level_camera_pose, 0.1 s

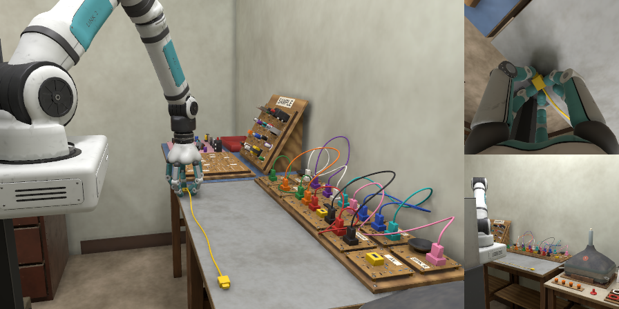R -143 358 1101, 0 100 1, 26 1 -97, 43, tips 0 -30 146, 15 -2 142, 18 24 146, -17 24 147, -15 -2 142. Base. Camera 373, 0 22 98, 100 0 0
R464589525500600501526501403043t500500500i500500500m500500500r500500500l500500500 B500500500

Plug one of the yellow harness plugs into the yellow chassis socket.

Ri482502487l518502487
